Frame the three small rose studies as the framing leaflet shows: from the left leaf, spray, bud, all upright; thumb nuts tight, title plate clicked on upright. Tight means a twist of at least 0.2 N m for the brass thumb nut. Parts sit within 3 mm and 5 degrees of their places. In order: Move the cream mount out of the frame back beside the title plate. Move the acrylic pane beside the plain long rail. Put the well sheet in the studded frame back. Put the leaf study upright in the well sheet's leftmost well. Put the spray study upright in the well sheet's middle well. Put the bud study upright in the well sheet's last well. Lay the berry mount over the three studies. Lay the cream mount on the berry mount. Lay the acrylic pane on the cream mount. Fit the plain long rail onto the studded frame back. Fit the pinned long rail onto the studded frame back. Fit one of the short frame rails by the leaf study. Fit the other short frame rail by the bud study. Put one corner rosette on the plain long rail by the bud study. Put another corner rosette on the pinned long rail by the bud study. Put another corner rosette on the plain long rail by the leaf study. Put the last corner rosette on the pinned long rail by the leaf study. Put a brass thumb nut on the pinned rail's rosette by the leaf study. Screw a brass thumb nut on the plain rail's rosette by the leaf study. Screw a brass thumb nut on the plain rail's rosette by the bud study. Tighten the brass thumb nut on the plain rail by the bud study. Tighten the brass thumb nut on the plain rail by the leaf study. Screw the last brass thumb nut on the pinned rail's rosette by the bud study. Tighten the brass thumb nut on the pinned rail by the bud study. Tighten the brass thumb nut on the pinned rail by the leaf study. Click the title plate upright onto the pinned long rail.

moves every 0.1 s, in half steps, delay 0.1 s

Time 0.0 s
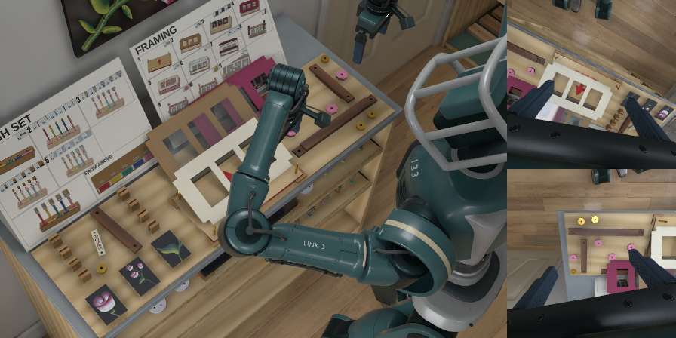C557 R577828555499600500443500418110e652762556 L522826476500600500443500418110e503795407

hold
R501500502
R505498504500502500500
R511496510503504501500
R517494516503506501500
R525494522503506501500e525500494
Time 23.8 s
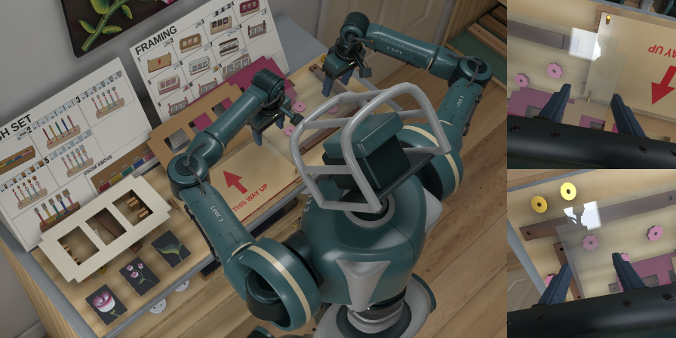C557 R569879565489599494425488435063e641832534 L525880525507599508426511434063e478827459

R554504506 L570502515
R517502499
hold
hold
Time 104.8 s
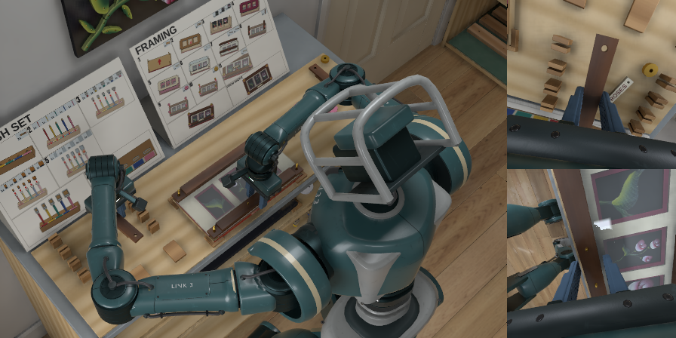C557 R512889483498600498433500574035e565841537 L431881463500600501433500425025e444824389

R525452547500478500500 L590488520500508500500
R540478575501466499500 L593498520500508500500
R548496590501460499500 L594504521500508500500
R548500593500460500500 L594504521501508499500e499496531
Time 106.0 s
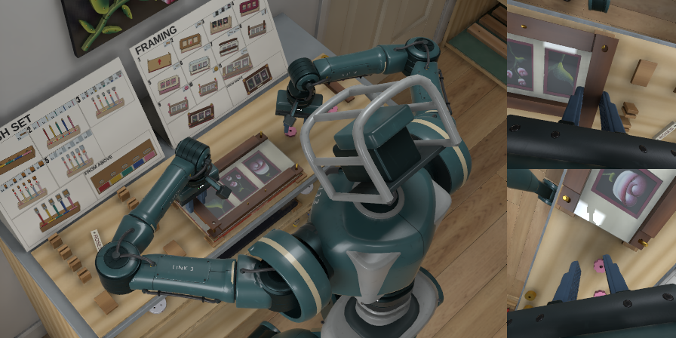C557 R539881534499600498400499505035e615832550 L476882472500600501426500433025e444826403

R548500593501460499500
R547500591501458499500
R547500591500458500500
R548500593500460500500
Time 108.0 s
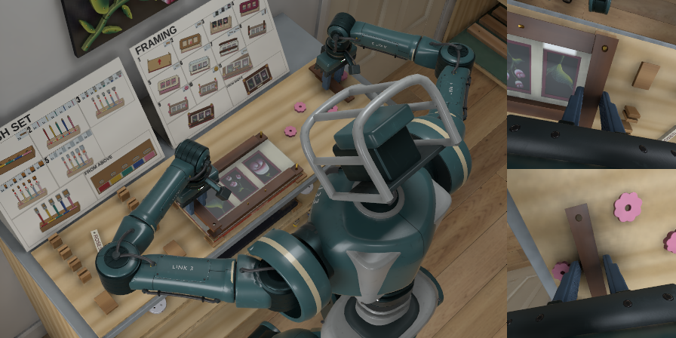C557 R565896583499600499423499436035e630833546 L476885472501600500426500433025e444827404

hold
hold
hold
R500500500500500500478
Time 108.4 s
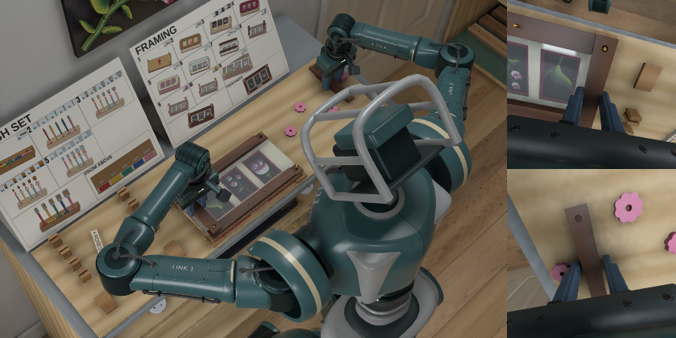C557 R565896583499600499423499436035e630833546 L476887472501600500426500433025e444827404

hold
hold
hold
hold
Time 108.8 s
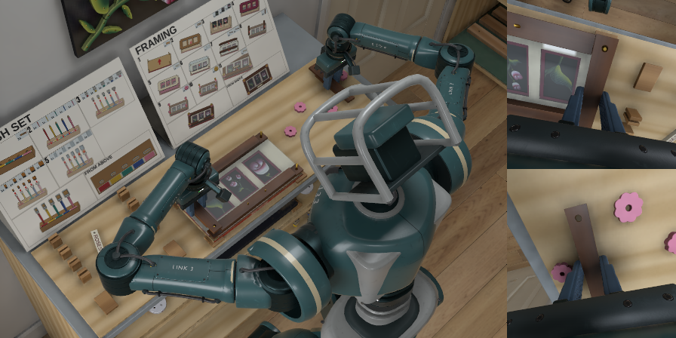C557 R565896583499600499423499436025e630833546 L476886472501600500426500433025e444827404

hold
R500466500 L500506500
R499430499 L499512501
R492416490 L500514500
R485426475500500500500 L500514500
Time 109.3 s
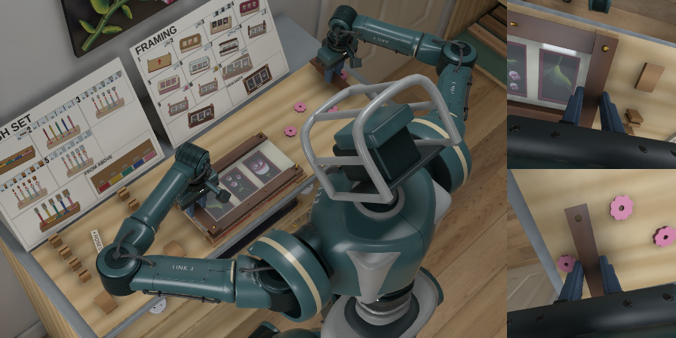C557 R564885582499600499423499436025e630830546 L476888472501600500426500433025e444828404

R471450449
R458474427500498500500
R449492416
R448500415
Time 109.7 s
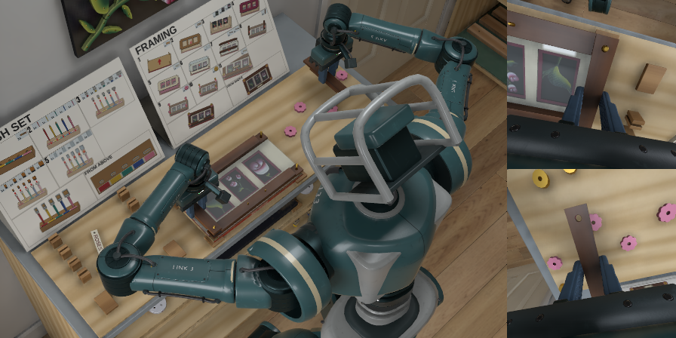C557 R556878568499600500424499435025e628828547 L476889472501600499426500433025e444828404

R446502413
R446502413500498500500e461498510
R446502413
R449502413
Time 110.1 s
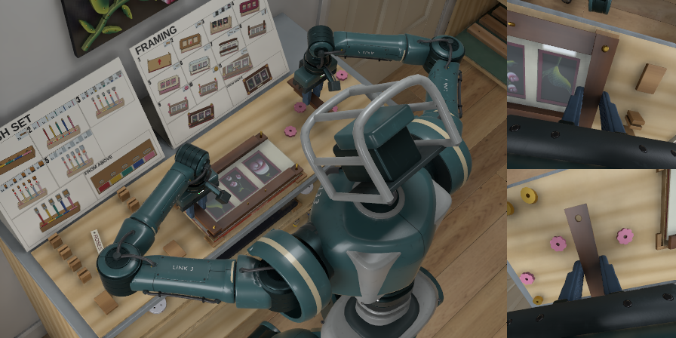C557 R545878549499600500424499435025e620829549 L476889472501600499426500433025e444829404

R449502413497498500500
R448502415
R448504415
R451506417500498500500
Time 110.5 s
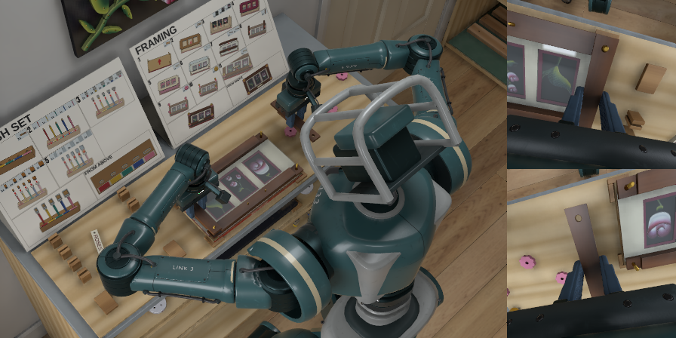C557 R533879530499600499425499434025e606831550 L476889472501600499426500433025e444829404

R457512428
R465516444
R480512468
hold
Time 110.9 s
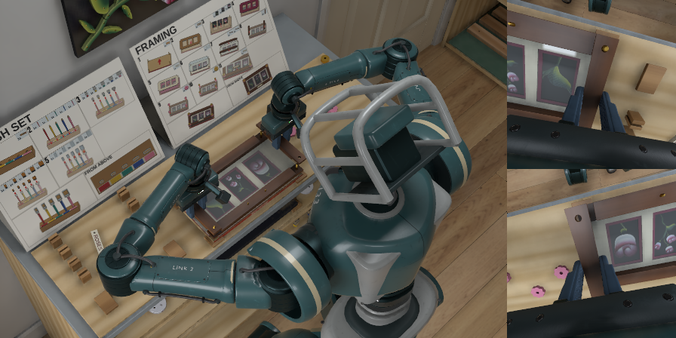C557 R526881518499600499425499433025e594833549 L476889472501600499426501433025e444829404

R500500500
hold
hold
R499506501 L497502497
R499512501
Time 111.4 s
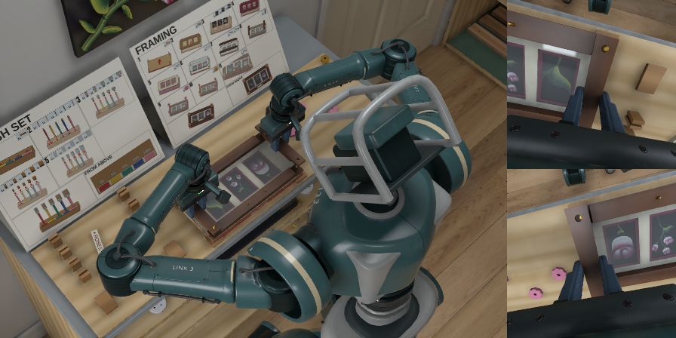C557 R526881518499600499425499433025e595833549 L476889472501600499426501433025e444829404

R499514499 L497500500
R499514499 L501498501
R500514500 L503498503
R500512500
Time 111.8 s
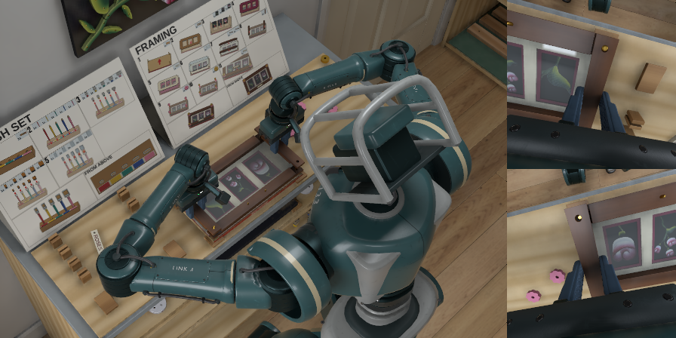C557 R526884518499600499425499433025e595835549 L476889472501600500426500433025e444829404

R500508500 L499500504
L497500503
L497500500
L499500499
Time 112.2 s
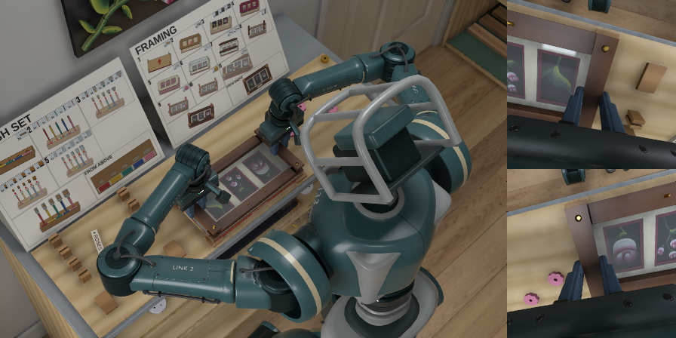C557 R526886518499600499425499433025e595835549 L476889472501600500426500433025e444829404

L500500497
L503500497
L501502499501500501500
L499504501503500503500
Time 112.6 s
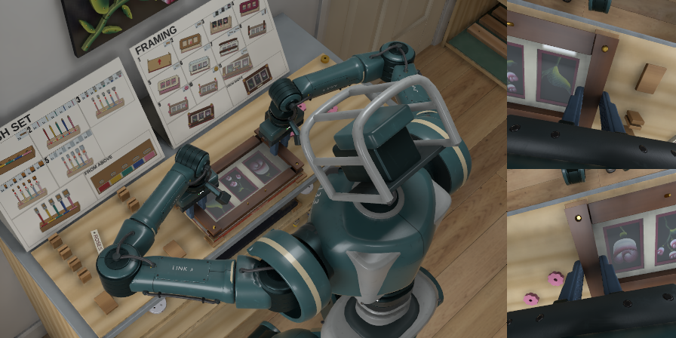C557 R526886518499600499425499433025e595835549 L476889472500600500426500433025e444829403

hold
hold
hold
R500506500 L500506500
R500512500 L500510500
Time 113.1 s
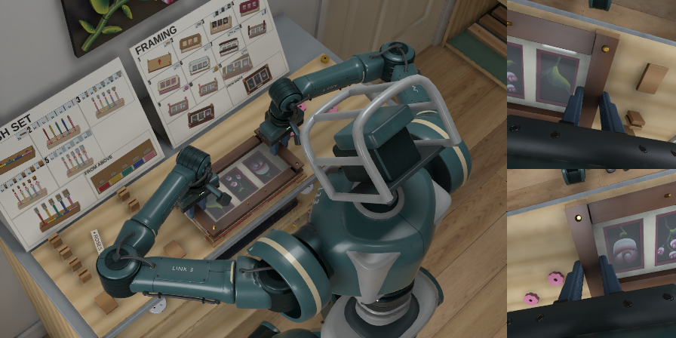C557 R526886518499600499425499433025e595836549 L476890472499600501426501433025e444829403

R501514499499500499500 L500508500
R501512499
R500508500
hold
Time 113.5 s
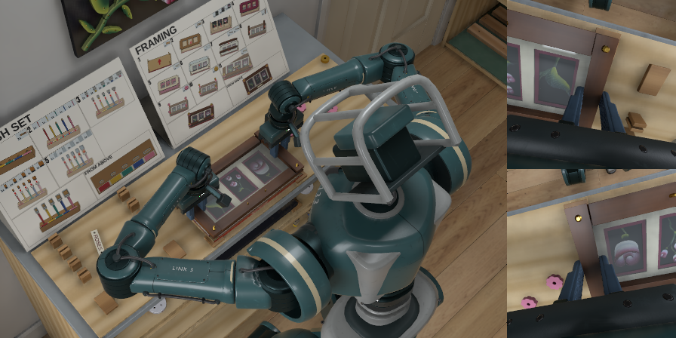C557 R526889518500600498425499433025e595837549 L476891472500600501426500433025e444830403

hold
hold
R500506500 L500500500501500501510
R500510500
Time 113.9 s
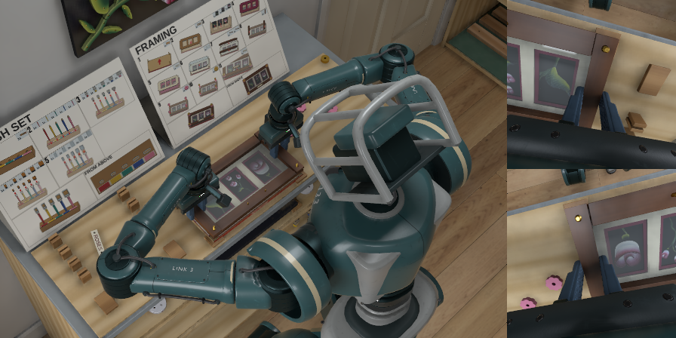C557 R526889518500600499425499433025e595837549 L476891472499600502426501433031e444830403

R500508500
L499496499
L488470489
L475444477
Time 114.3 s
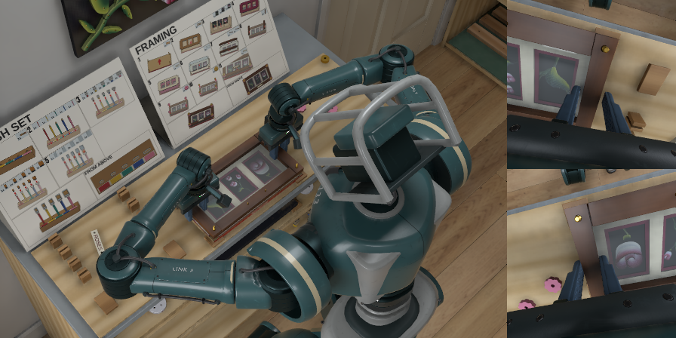C557 R526890518500600499425499433025e595837549 L475889471499600502426501433035e444828402

L453448457499500499500
L432466438
L422476429
L423478427
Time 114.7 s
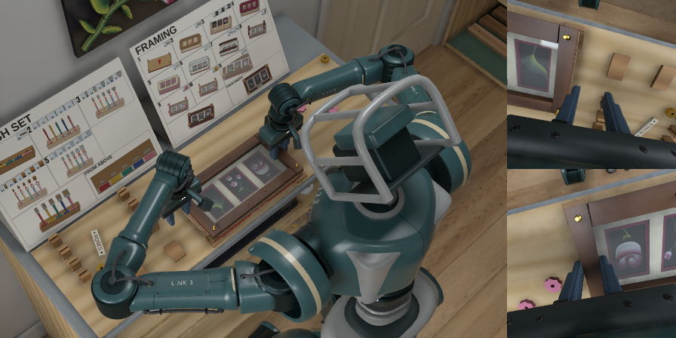C557 R526890518500600499425499433025e595837549 L462880459500600502426501433035e444825385

L423478430e516486417
L422478429497500500500e519488425
L422480429e522492434
L423480430499500499500e524496441
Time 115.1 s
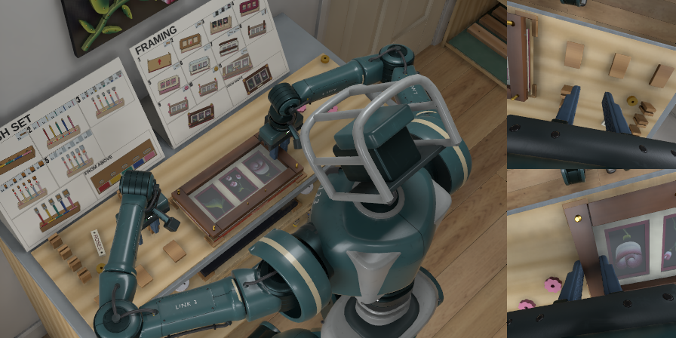C557 R526890518500600499425499433025e595837549 L445875444500600501426500433035e448822368

L423478430e524494446
L427478434
L455486457
L484496485
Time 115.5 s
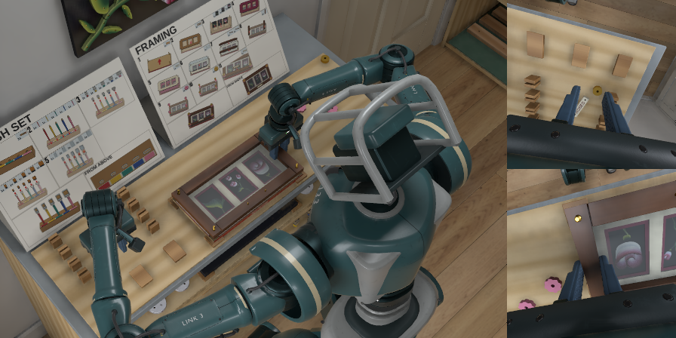C557 R526890518500600499425499433025e595837549 L431871431501600501426501433035e453822359

hold
hold
hold
hold
R500500500500500500510
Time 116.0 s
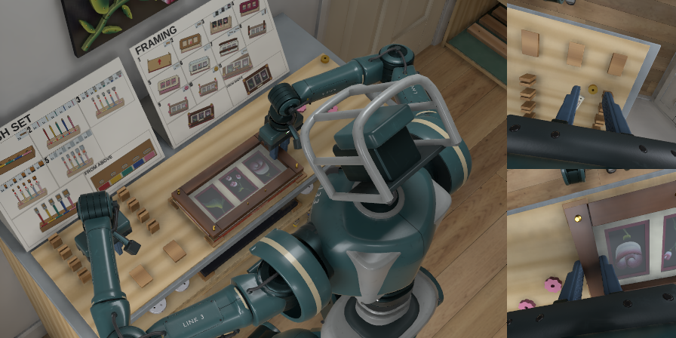C557 R526890518500600499425499433025e595837549 L430871431500600500426500433035e453822359

hold
hold
hold
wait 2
R504486504499502499511
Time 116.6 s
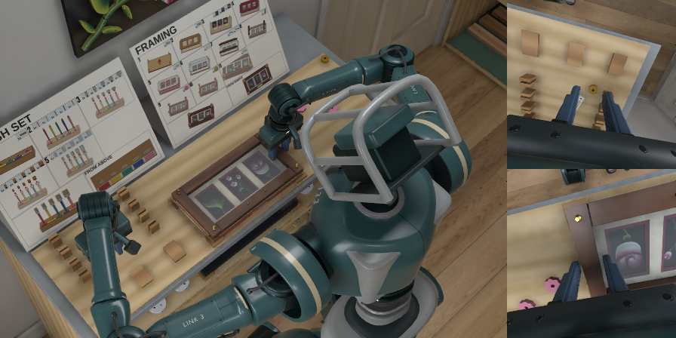C557 R526890518500600499425499433035e595837549 L430871431500600500426500433035e453822359

R512458514
R527452533500504500500
R548474554500508500500
R561494569500510500500
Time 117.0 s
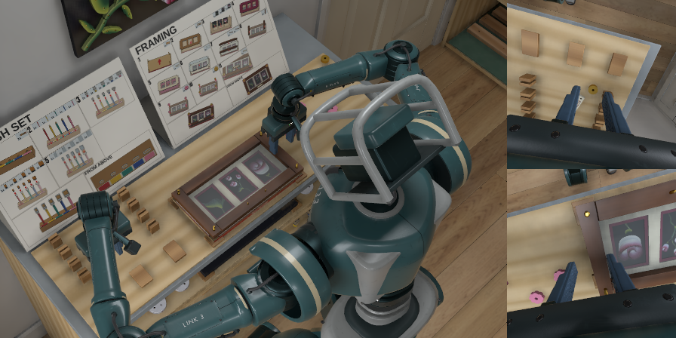C557 R530883523500600498424499435046e603833550 L430871431500600500426500433035e453822359

R567500575500510500500
R566500573500510500500
R566502573500510500500
R566502573501510499500
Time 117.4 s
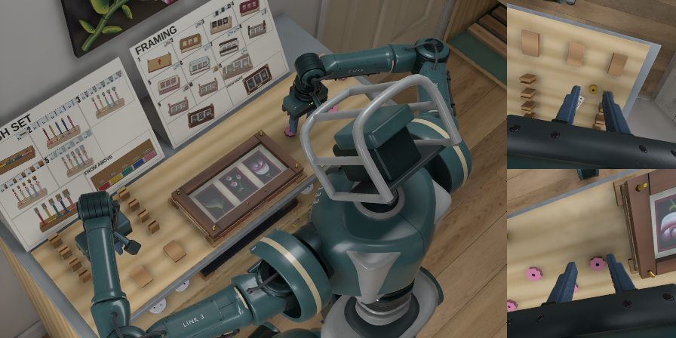C557 R544883539499600498419498441046e621832549 L430871431500600500426500433035e453822359

R564500575501510499500
R563502573500510500500
R563506571500512500500
R549522556
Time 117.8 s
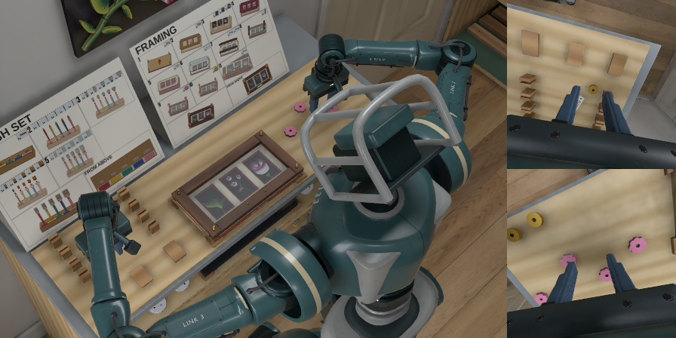C557 R558883555499600498415498448046e634830545 L430871431500600500426500433035e453822359

R527544530501504499500
R509546511
R501524501
hold
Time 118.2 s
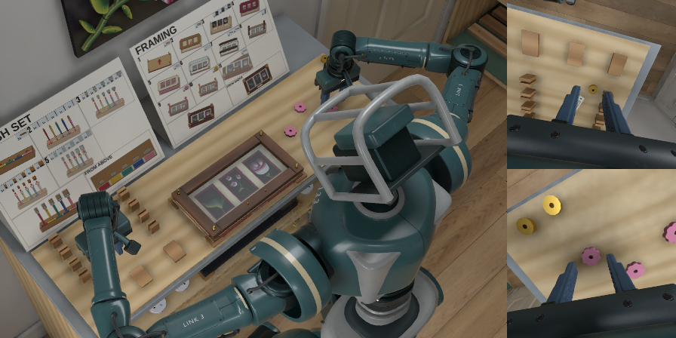C557 R564891561500600499413499450046e636831544 L430871431500600500426500433035e453822359

R500500500
hold
R500510500
R500528500500500503500
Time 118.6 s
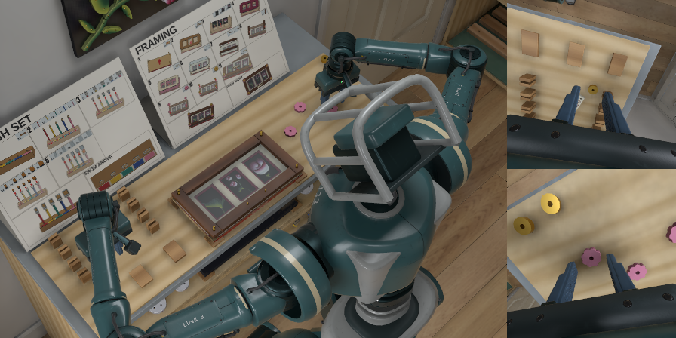C557 R564892561500600499413499450046e636832544 L430871431500600500426500433035e453822359

R500536500
R501526501e500500500
R500514500
hold
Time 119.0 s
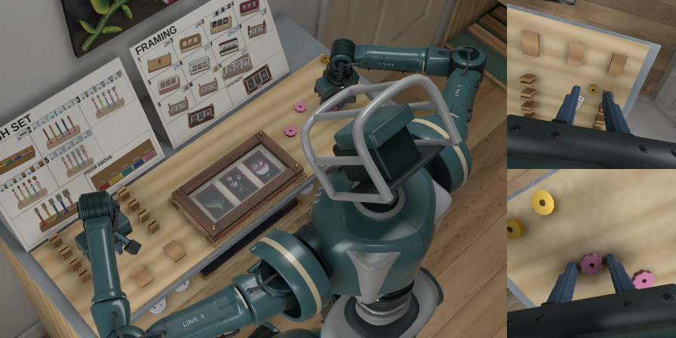C557 R564897561499600499413498450046e636832544 L430871431500600500426500433035e453822359

hold
R500502500500500500473
hold
hold
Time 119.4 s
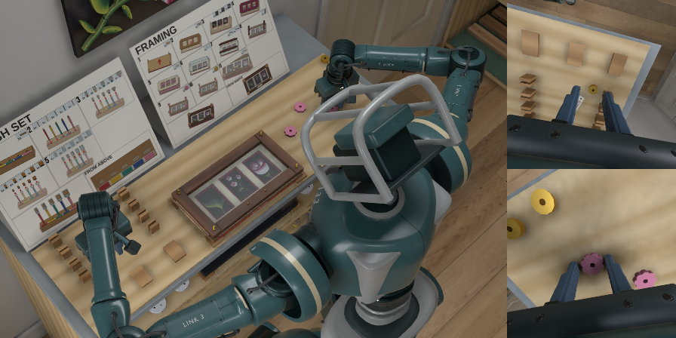C557 R564897561499600500413499451033e637832544 L431871431500600500426500433035e453822359

L500500500
hold
hold
R497464497
R494428497
